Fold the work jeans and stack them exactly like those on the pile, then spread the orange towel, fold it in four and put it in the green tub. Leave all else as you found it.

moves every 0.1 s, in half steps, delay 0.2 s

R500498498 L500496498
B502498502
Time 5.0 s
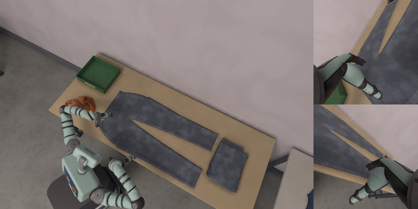C564 R456934338500600500580500560081t513490603i518589604m503590605e478902263 L404936427500600500420500440080t513510603i518411604m503410605e320918438

B506493506
B512485511
B518478517
R507500494 L507498494 B524472523
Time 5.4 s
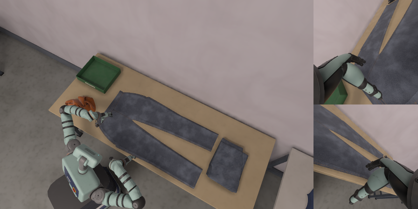C564 R458934340500600499579500561081t513490603i518589604m503590605e483902264 L405936427501600500421500439080t513510603i518411604m503410605e322918437

B529466527
B533460531
B537456535
B540453538
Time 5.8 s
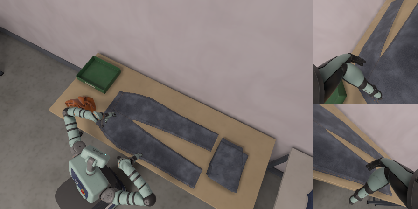C564 R474934344500600500574500567081t513490603i518589604m503590605e505902271 L415936427500600500426500433080t513510603i518411604m503410605e330919430

B542451539
B544450540
B544449541
B543450541
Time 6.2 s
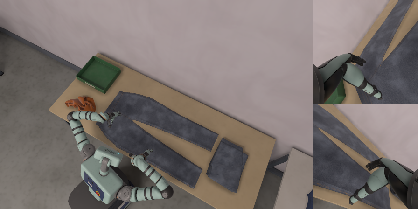C564 R496934353500600500565500576081t513490603i518589604m503590605e535902285 L427936428500600500435500424080t513510603i518411604m503410605e342918421

R497496496 L497496496 B542452539
B539454536
B535458533
B532463530
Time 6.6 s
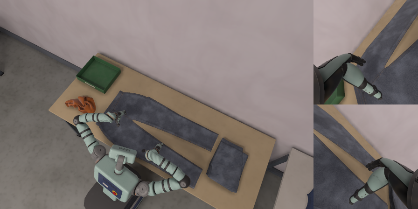C564 R517934365500600500556500583081t513490603i518589604m503590605e563902302 L439936431500600500444500417080t513510603i518411604m503410605e355918413

B527469526
B521474521
B516481515
B510488509
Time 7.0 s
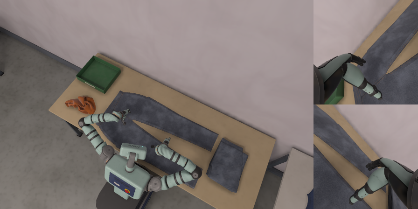C564 R530935374500600499549501587081t513490603i518589604m503590605e581902315 L447936434500600500451500413080t513510603i518411604m503410605e364918409

hold
hold
hold
hold
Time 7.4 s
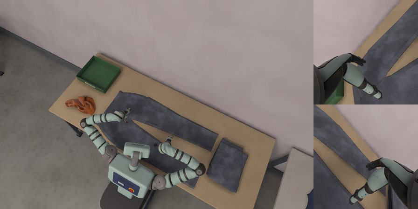C564 R532934376500600500547500588081t513490603i518589604m503590605e584902318 L448936434500600500453500412080t513510603i518411604m503410605e367918409

hold
hold
hold
hold
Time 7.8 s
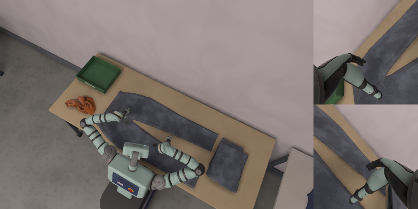C564 R532934376500600499547500588081t513490603i518589604m503590605e584902318 L448936435500600500453500412080t513510603i518411604m503410605e367918409

R513496491500504500500 L498498502500498500500
R530496486500508500500 L498500511
R549496478500512500500 L499502516500496498500
R563494471500516500500 L499504523500494498500
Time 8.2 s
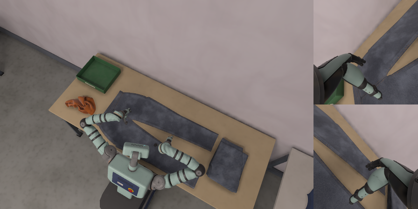C564 R535934375500600500550500587081t513490603i518589604m503590605e585903314 L448937436500600500453500411080t513510603i518411604m503410605e367919409

R577494466500520500500 L497504527500492498500
R586494462500522500500 L496506531500492498500
R590492461500524498500 L497508533502492498500
R592492461500524498500 L497506533502490498500
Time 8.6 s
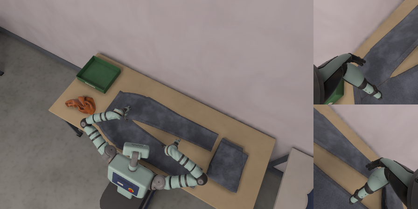C564 R552933368499600500562501579081t513490603i518589604m503590605e588906297 L447938443502600499458500409080t513510603i518411604m503410605e367920410

R590492461500524498500 L497506533500490498500
R590494459500524498500 L497506533500492498500
R590494461500522498500 L497508533500492498500
R590492461500524498500 L497506533502492498500
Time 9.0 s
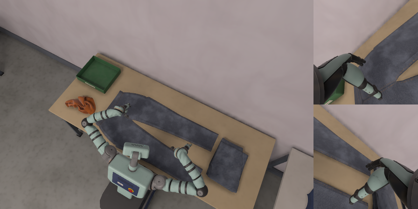C564 R572932360499600500575501566081t513490603i518589604m503590605e587909280 L447940450504600499465500407080t513510603i518411604m503410605e368922412

R590492461500524498500 L497506533502492500500
R590492461500524498500 L495508536500490500500
R590492461502524498500 L495506536500490498500
R590494461502524498500 L497506533502492498500
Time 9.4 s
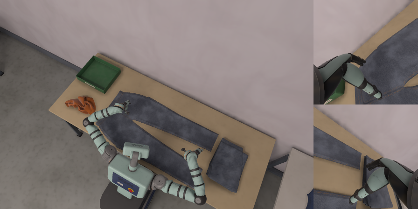C564 R592931352499600500585501552081t513490603i518589604m503590605e584911269 L446942459505600498471500404080t513510603i518411604m503410605e371925414

R590494461500524498500 L496506531502492498500
R590492461500524498500 L495508534500492498500
R590492461500522498500e502506502 L495508536500490498500
R588492463500522498500 L497506533502490498500
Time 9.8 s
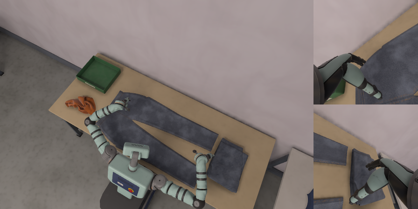C564 R612931343499600500593501536081t513490603i518589604m503590605e581912264 L445945467507600498477500403080t513510603i518411604m503410605e373927416

R579494467500522498500 L496504529502492498500
R567494470500520498500 L497504525500494498500
R550494477500514498500 L497502517
R536494486500508498500 L496500511502496500500
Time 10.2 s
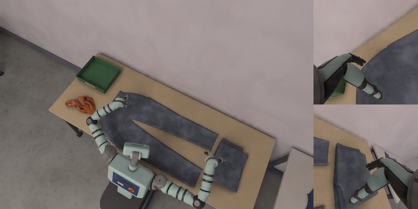C564 R630930336499600500598501520081t513490603i518589604m503590605e582912265 L445946474508600498483500401080t513510603i518411604m503410605e376930418

R517496492500504498500 L497500507
R504496497
hold
hold
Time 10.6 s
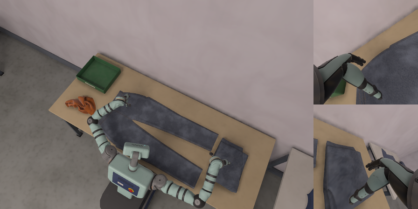C564 R635929334500600500599501517081t513490603i518589604m503590605e582912266 L445947476508600499485500401080t513510603i518411604m503410605e376930419

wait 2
R498496498 L497494496
R498494498
hold
R498496498
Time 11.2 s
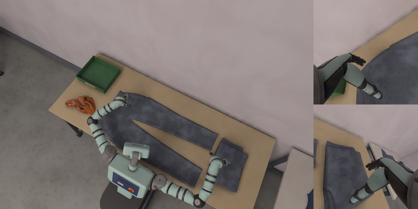C564 R635929334500600500599500517081t513490603i518589604m503590605e582912266 L445947476508600499485500401080t513510603i518411604m503410605e376930419

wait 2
R497496515502500500500t500505501i500495501m500495500 L498496502t500495501i500505501m500505500
R495498534502498500500 L500496508
R493500555502494500500t500504501i500494501m500495500 L500500518t500496501i500505501m500505500
R493502573502492500500t500505500i500496500m500495500 L501502524500498502500t500495500i500504500m500505500
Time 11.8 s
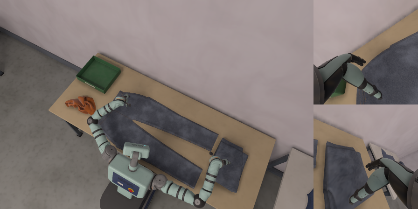C564 R635929337500600501599500517081t513492604i518586605m503587605e584912269 L445946476508600499485500401080t513508604i518414605m503413605e377930419

R491508586504492501500t500505501m500499500 L500502529t500492501i500504501m500502500
R490514592506492501500t500513501i500493501m500497500 L501502533500498502500t500498500i500501500m500502500
R492516591506490501500t500502500i500499500m500499500e518500570 L501504533500496502500t500495501i500503500m500503500
R494520589504490501500t500507500i500495500m500496500 L502506530t500488501i500508501m500506500
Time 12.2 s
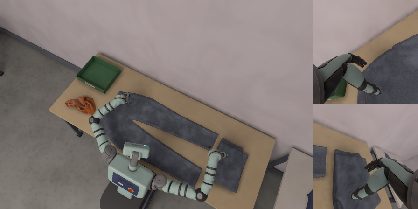C564 R633931354499600503597501522070t513498605i518580605m503583605e589913282 L445947482507600499486500401069t513501605i518419606m504418605e381932422

R493522585506490499500t500495499i500503499m500499500 L502510530502498502500t499500500i500499500m500501500
R495528583506490499500t500495499 L501512533502498502500t500505499i500497499
R496532580506490501500 L503512532500496502500
R497534576506490501500 L503512532
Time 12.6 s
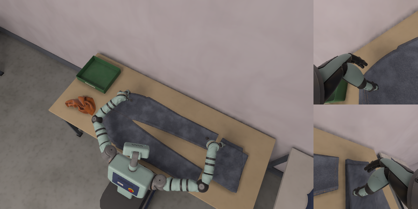C564 R632936374498600506595500530064t513502605i518578605m504580605e591914296 L446950490506600499488500401061t513496606i518422606m504421605e386934424

R500536569506490499500 L502514530502498502500m500499500
R501536565506490499500 L502516530502498502500
R501538563506490501500 L502518530502498502500
R502542561506490501500 L502520530502496502500
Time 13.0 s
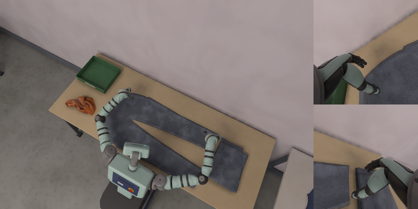C564 R632945391496600509593500537069t513498604i518580605m504580605e592918309 L447954498505600499490499401069t513501605i518420605m504420605e392936426

R505546556504490501500 L502526530
R507552552504490501500 L504532530500498502500
R508562547506492501500 L504544530501498504500
R507570543506492501500 L504554530
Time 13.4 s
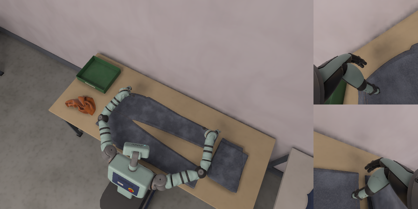C564 R633955405494599511590501544069t513498604i518580605m504580605e591925320 L447960505504600499492499400069t513501605i518420605m504419605e398939428

R508570537504492501500 L503558526503500504500
R506562529504494499500 L502554522
R504548520504494499500 L501540516502498502500
R504532511 L500524508
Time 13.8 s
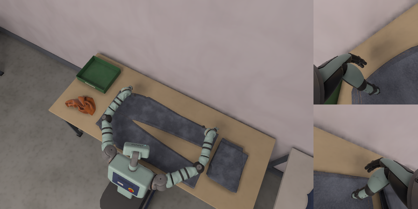C564 R635971415491599513587501549069t513498604i518580605m504580605e589933328 L448972512501600499493499400069t513501605i518420605m504419605e404944429

R503514504 L498510502
L498502498
hold
R497496496
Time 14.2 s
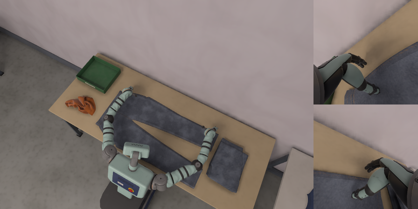C564 R636977418491599515586500551069t513498604i518580605m504580605e588936331 L448978515501600500493500400069t513501605i518420605m504419605e406945429

hold
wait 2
R497496495
hold
hold
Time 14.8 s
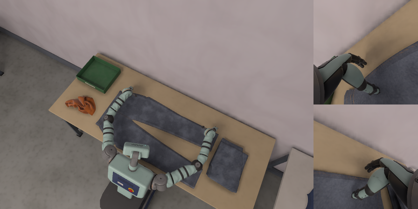C564 R635977418492599515586500551069t513498604i518580605m504580605e588936330 L449978515501600500493500400069t513501605i518420605m504419605e406945429

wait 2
R498498498 L499498496
R498500498 L499500496
R497502496
R497502496
R498502498 L499498496
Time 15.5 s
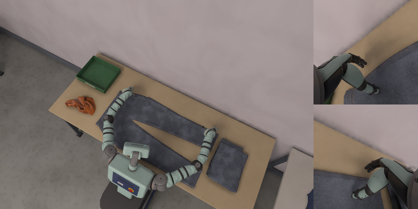C564 R635978418491599515586500551069t513498604i518580605m504580605e588936330 L449978515501600500493500400069t513501605i518420605m504419605e406945429

R498502498 L497500496
R498500498
R498500498 L499498496
R498500498 L499500496
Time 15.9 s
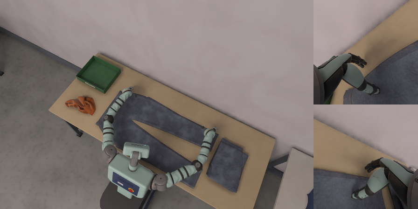C564 R635979418491599515586500551069t513498604i518580605m504580605e588937330 L448979515500600500493500400069t513501605i518420605m504419605e406946429

R495502497 L499502496
hold
R498498498 L499500496
R500498498 L499502496
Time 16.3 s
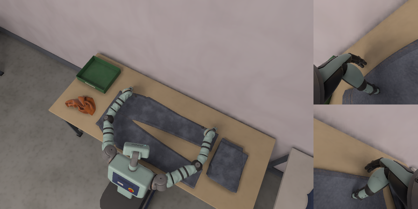C564 R635980418492599515586500551069t513498604i518580605m504580605e588937330 L448980514500600500493500400069t513501605i518420605m504419605e405946429

R498500498 L500502498
L500502498
R497498496 L499502496
R497498496 L497502496
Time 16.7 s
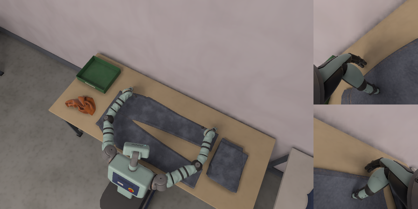C564 R635981418491599515586500551069t513498604i518580605m504580605e588938331 L449981515501600500494500400069t513501605i518420605m504419605e406946429

L497500496
hold
L499498496
hold
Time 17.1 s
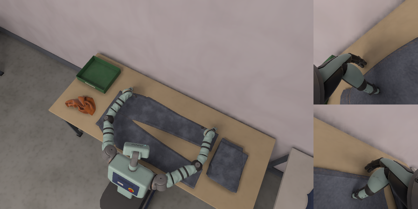C564 R635981418491599515586500551069t513498604i518580605m504580605e588938331 L449981515501600500493500400069t513501605i518420605m504419605e406947429

Lt499501500
R498498498
R498500498 L499500496
L497502496
R497498496 L497502496
R495500497
R496500499
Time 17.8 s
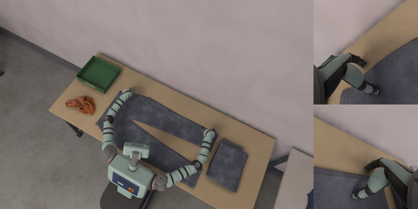C564 R635981418491599515586500551069t513498604i518580605m504580605e588938331 L449982514501600500494500400070t512502605i518420605m504419605e406947429

L500504498
R498500498 Lt500501499
hold
R498502498
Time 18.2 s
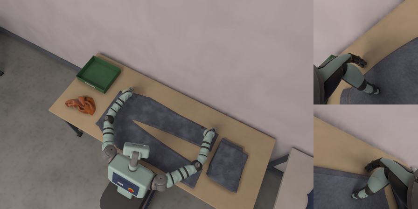C564 R635982418492599515586500551069t513498604i518580605m503580605e588938331 L449982514501600499494499400070t512502605i518420605m504419605e406947429

hold
Lt501500500
L498504498
Lt501500501
R498502500t500499501m500501501
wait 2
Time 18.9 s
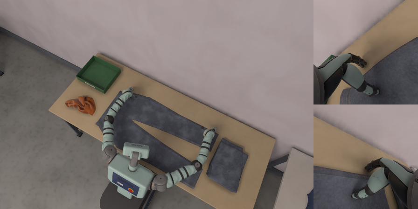C564 R635982418492599515586499551069t513498604i518580605m504580605e588938331 L448982514501600500493500400070t513502604i518420605m504419605e406947429

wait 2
Rt500499499
hold
Rm500502500
Rt500500499
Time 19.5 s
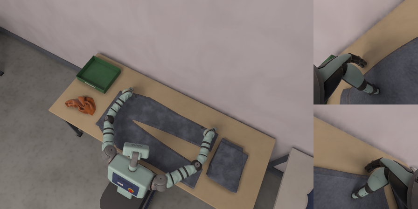C564 R635982418492599515586499551070t513498605i518580605m503580605e588938331 L448982514501600499493499400070t513502605i518420605m504419605e406947429

R498502498t500505500i500494500m500496500 Lt500496500i500506500m500505500
Rt500506500m500495500
Rt500507500i500494500 Li500506500m500505500
Rt500506500i500494500m500495500 Lt500495500i500506500m500505500
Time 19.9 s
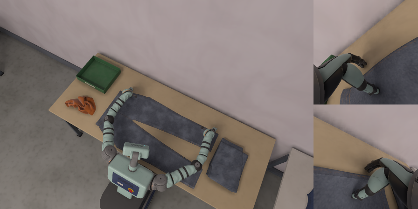C564 R635982418492599515586499551065t513500604i518576605m503580605e588938331 L449982514501600499493499400066t512502604i518424605m504422605e406947429

Rt500507500i500494500m500495500 Lt500494500i500506500m500505500
Rt500507500i500494500m500495500 Lt500493500i500506500m500505500
Ri500495500m500495500 Lt500493500i500505500m500505500
Rt499506500i500495500m500495500 Lt500493500i500505500m500505500
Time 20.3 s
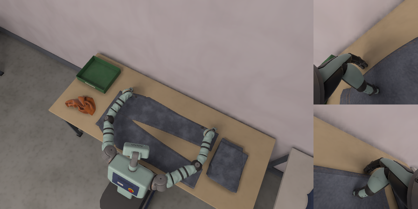C564 R635982418492599515586499551055t513504604i518569605m503575605e588938331 L449982514501600499493499400058t513500604i518431605m504427605e406947429

Rt499507500i500495500m500495500 Lt500498500i500505500m500505500
Ri500495500m500495500 Li500505500m500505500
Rt499506500i500496500m500495500 Li500505500m500505500
Rt499506500i500496500m500495500 Li500504500m500505500
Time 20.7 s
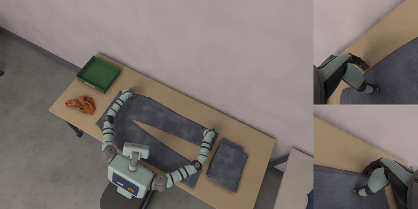C564 R635982418491599515586500551046t513508604i518563605m504570605e588938331 L448982514501600499494499400051t513499604i518437605m504433605e406947429

Ri500496500 Li500505500m500505500
Ri500496500m500496500 Li500504500m500505500
R500502498t499506500i500496500m500496500 Li500505500m500504500
R500504498i500496500m500496500 Li500505500m500504500
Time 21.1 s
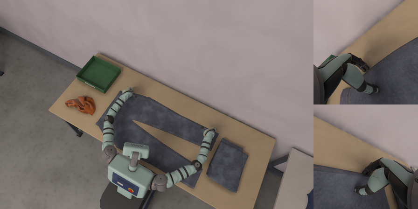C564 R635982418491599515586500551040t514509604i518558605m504565605e588938331 L448982514501600499493499400045t513499604i518443605m504439605e406947429

Rt499506500i500496500m500496501 Li500505500m500504500
Rt499501500i500496500m500496501 Li500505500m500504500
Ri500496500m500496500 Li500505500m500504500
R500504500i500495500m500495500 Li500505500m500504500
